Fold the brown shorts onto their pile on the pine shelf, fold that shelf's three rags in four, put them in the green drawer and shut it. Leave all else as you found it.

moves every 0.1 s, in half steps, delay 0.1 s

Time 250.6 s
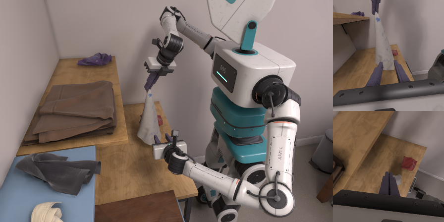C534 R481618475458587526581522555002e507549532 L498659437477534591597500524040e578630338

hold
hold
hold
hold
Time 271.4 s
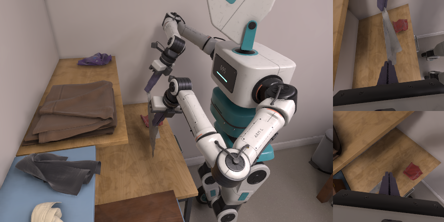C534 R480626483452587510557522579002e508558549 L492638434467587535592523530002e543605346

R502510507500538500500e487490463 L509476492484504497500
R503510505500536500500 L508478494484504497500
R503508505502534501500 L507480495487504497500
R502506504502520501500 L504488495491502498500
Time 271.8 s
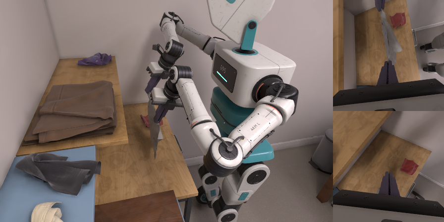C534 R481628484456587523577523559002e505557541 L494633432470592526594524525002e538599350

R502502501500506500500
hold
L500498500
hold
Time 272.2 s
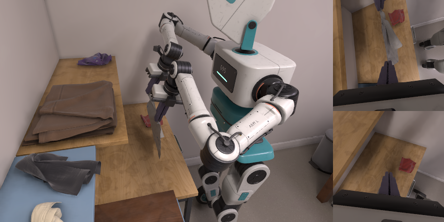C534 R481628484458587526581523555002e505557540 L494632432471593524594524524002e537598351

hold
hold
hold
hold
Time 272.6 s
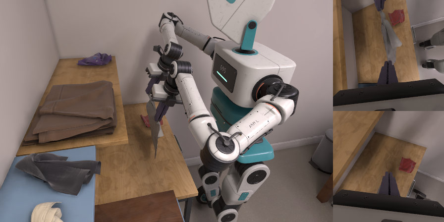C534 R481628484458587526580523555002e505557541 L494632432471593524594524524002e537598351

hold
hold
hold
hold
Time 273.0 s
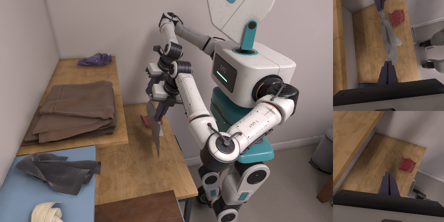C534 R481628484458587526580523555002e505557541 L494632432471593524594524524002e537598351

hold
hold
hold
hold
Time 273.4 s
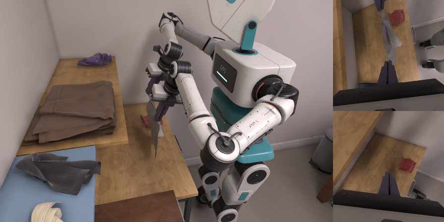C534 R481628484458587526580523555002e505557541 L494632432471593524594524524002e537598351

hold
hold
hold
hold
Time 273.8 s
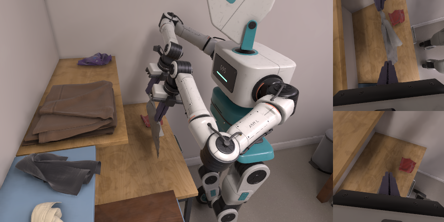C534 R481628484458587526580523555002e505557541 L494632432471593524594524524002e537598351

hold
hold
hold
hold
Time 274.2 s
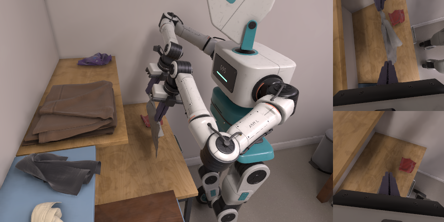C534 R481628484458587526580523555002e505557541 L494632432471593524594524524002e537598351

hold
hold
R499500502500500500528
hold
R500500500
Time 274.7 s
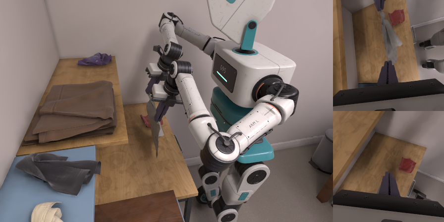C534 R481628484458587526580523555002e505557541 L494632432471593524594524524002e537598351

hold
hold
hold
hold
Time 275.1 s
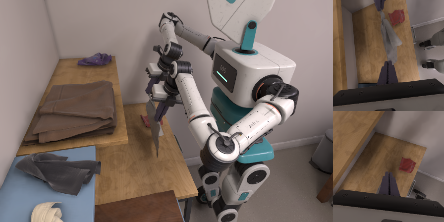C534 R481628484458587526580523555018e505557541 L494632432471593524594524524002e537598351

hold
hold
hold
hold
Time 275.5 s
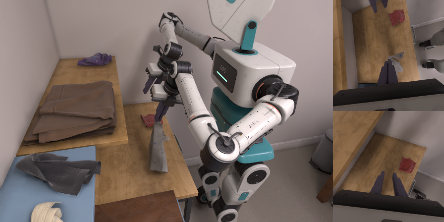C534 R481628484458587526580523555030e505557541 L494632432471593524594524524002e537598351

hold
R497506500492500493503 L501492498499506502500
R489516501482498484500 L504478495493514502500
R487524499473496479505 L504470495489520504500
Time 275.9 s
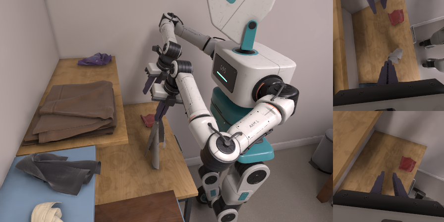C534 R480630484463590520581522554033e506560545 L495630431471593523595525519002e537596351

R490526496470496477500 L504472498486522504500
R495528490469496475500 L504476498487520502500
R500534484469496475500 L504480498487520502500
R503536481470496477503 L503484500487522502500
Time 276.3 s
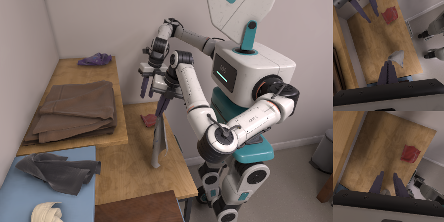C534 R479635483478597500583519552035e508566555 L495625431472594519596528503002e535592352

R504538477470496477500 L504486501487522502500
R505540476470496477500 L504488501489520504500e493474505
R507540477470496477500 L504488501489520504500e500462500
R508538478470498477500 L504490501487520502500e500462500
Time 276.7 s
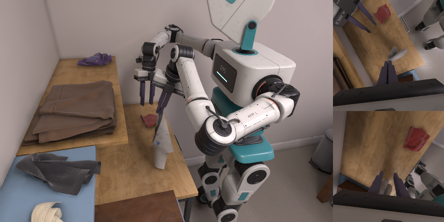C534 R480645477498597475585515551038e511579563 L496621431472595514594530482002e533585354

R507534480470498477500 L504492501487522502500
R509530481470496477500e510536516 L504496501489522504500
R512530484470496477500e508534512 L503498503489520504500
R512528486470496477500 L503498503486520504500e496472510
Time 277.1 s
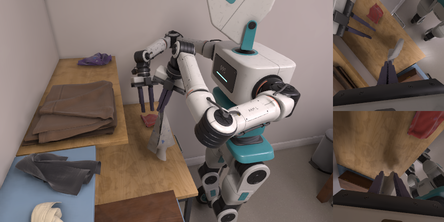C534 R482652473516587454586510550038e512587567 L497620431472595510589530465002e533581356

R512526486470496477500 L503498503486522504500
R512524486469496478500 L503498503489522504500e500476506
R513526488470498477500 L504500501490520502500
R513526488470498477500 L503498503487520502500
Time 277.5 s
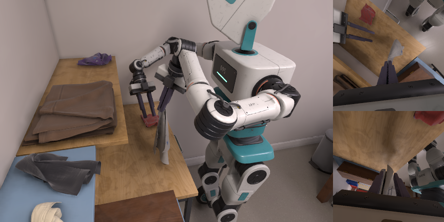C534 R485658470532570436586506550038e514597567 L498620432470595506581528448002e532576357

R512526489470496477500 L505498504487522502500
R511526491470496477500 L503502503487522502500
R512528492470496477500 L503506503489520504500
R514528491472496478500 L503510503489520504500e500482506
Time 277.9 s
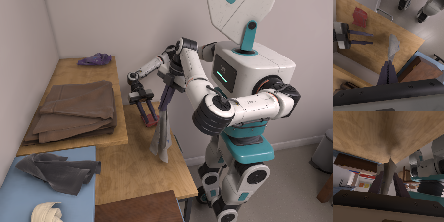C534 R487664468545546423586502552038e513608563 L499620433469595502570524433002e531575360

R512528492472496478500 L503514503487520502500e503474503
R510522495478498483500 L503514503490516502500
R504512498489500491500 L502508504496508502500
hold
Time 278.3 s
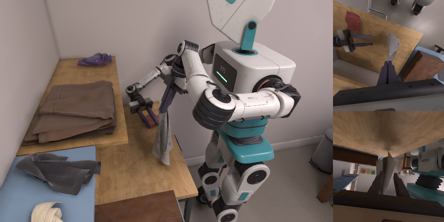C534 R489668467551527418585500553038e513618557 L499623433467594499562521424002e531571361

hold
hold
hold
hold
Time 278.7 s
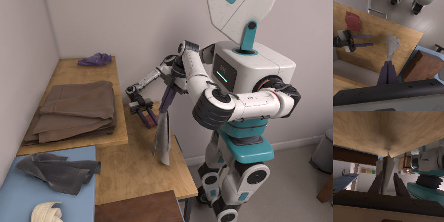C534 R489668467551527418585500553038e513617557 L499623433467594499562521424002e531571361

hold
hold
hold
hold
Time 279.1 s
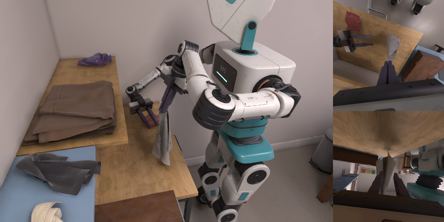C534 R489668467551528418585500553038e513617557 L499623433467594499562521424002e531571361

hold
hold
hold
hold
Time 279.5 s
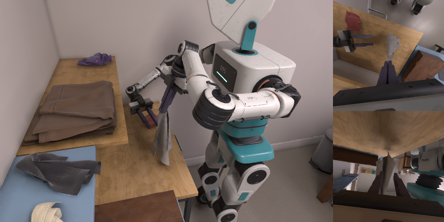C534 R489668467551528418585500553038e513617557 L499623433467594499562521424002e531571361

hold
hold
hold
hold
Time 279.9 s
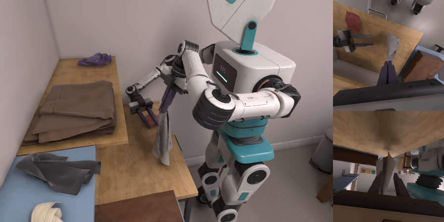C534 R489668467551528418585500553038e513617557 L499623433467594499562521424002e531571361

hold
hold
hold
hold
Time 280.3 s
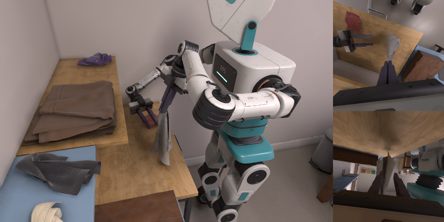C534 R489668467551528418585500553038e513617557 L499623433467594499562521424002e531571361

hold
hold
hold
hold
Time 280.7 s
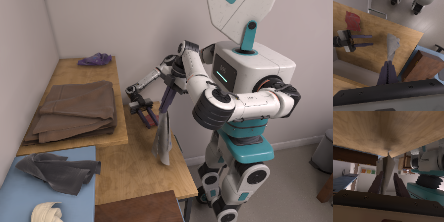C534 R489668467551528418585500553038e513617557 L499623433467594499562521424002e531571361

hold
hold
L500492500500506500500
L500484500500514500500
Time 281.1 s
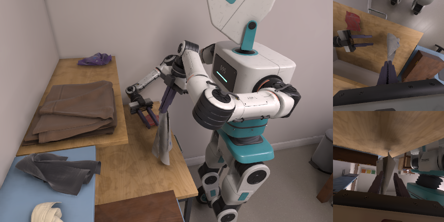C534 R489668467551528418585500553038e513617557 L499622433467594500560521423002e531571360

L501482498500518500500
L501484498500518500500
L500488500500520500500
L499492502500522500500
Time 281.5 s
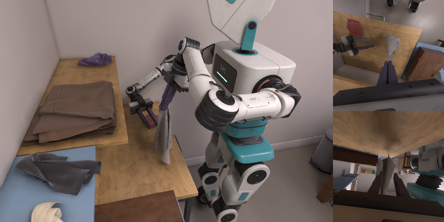C534 R489668467551528418585500553038e513617557 L499619433467594504549521415002e533571358

L500496500500522500500
L502498501500524500500
L502500501500524500500
L500500500500526500500
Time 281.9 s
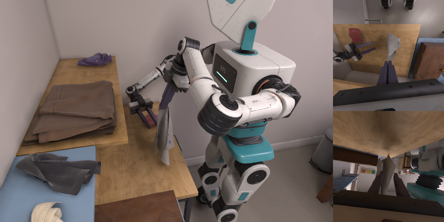C534 R489668467551528418585500553038e513617557 L499618433468594510533521408002e534573355

L500500500500528500500
L501500498500528500500
L501500498500528500500
L502500501500528500500
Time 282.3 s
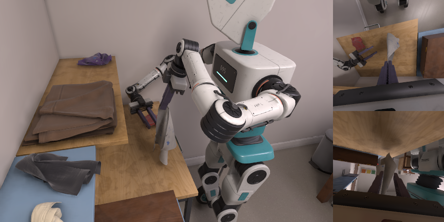C534 R489668467551528418585500553038e513617557 L500618433471594517512521403002e536576352

L502500501500528500500
L500500500500528500500
L500500500500528500500
L500500500500530500500
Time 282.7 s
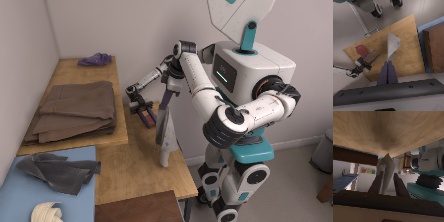C534 R489668467551528418585500553038e513617557 L500618433476594523491521403002e537578350

L500500500500530500500
L502500501500528500500
L502500501500528500500
L500500500500528500500
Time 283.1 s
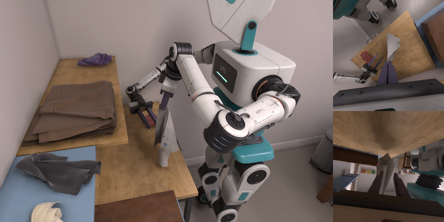C534 R489668467551528418585500553038e513617557 L500618434481594527469521407002e538580349

L500500500500526500500
L502500501500526500500
L502500501500526500500
L503502500500524500500
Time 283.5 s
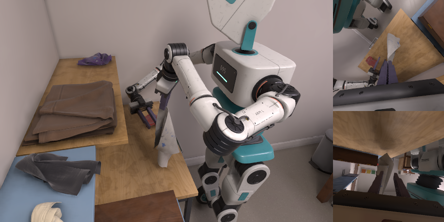C534 R489668467551528418585500553038e513617557 L500618434487594531451521416002e538582349

L501508498500522500500
L500512500500522500500
L500512500500520500500
L500512500499518502500
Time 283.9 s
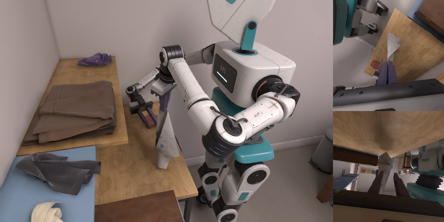C534 R489668467551528418585500553038e513617557 L500620434493594533437521425002e537585350

L500512500499516502500
L502512501500514500500
L500508500500510500500
L500502500
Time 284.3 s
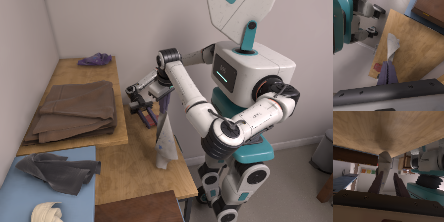C534 R489668467551528418585500553038e513617557 L500623434496594533430521432002e537586350

hold
hold
hold
hold
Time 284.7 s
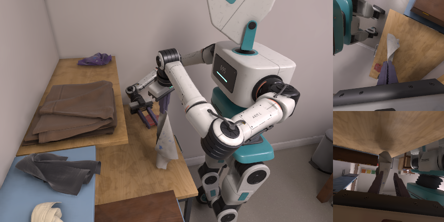C534 R489668467551528418585500553038e513617557 L500623434496594533430520432002e537586350

hold
hold
hold
hold
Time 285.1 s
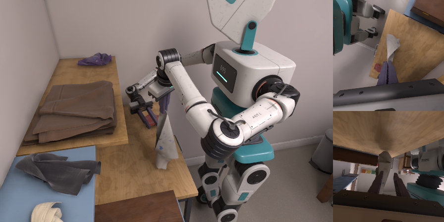C534 R489668467551528418585500553038e513617557 L500623434496594533430520432002e537586350

hold
hold
R504500490500494500500 L502492501
R506498481500490500500 L503482503
R505498476502488501500 L505480507500502500500
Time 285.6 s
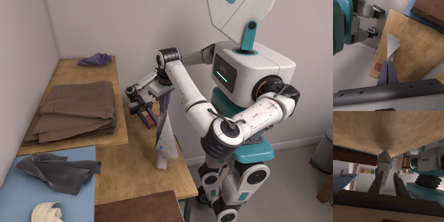C534 R490668465554528420583500556038e512618554 L501621434496594533430520432002e536585350

R505500476502488501500 L508484509
R505500476500490500500 L512492513498504499500e496490505
R505500476500490500497 L514498515e497490503
R507500477502488501500 L515500516500504500500
